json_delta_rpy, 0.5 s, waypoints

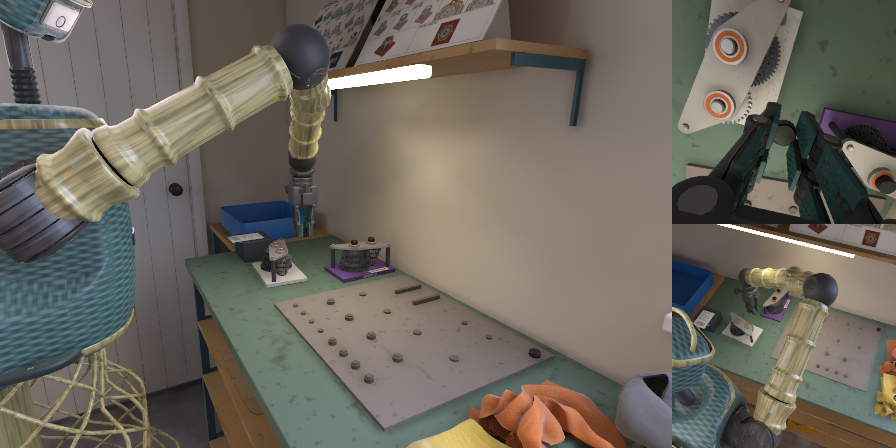R 676 166 149, 0 1 -100, 100 -3 0, 18. Base. Camera 236 -998 499, 42 87 -26, 90 -43 0

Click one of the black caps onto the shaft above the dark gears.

{"arm": {"position": {"x": -69.7, "y": 56.4, "z": -6.7}, "rotation": {"roll": 0.1, "pitch": 0.4, "yaw": 0.0}, "grip": 0.00}}
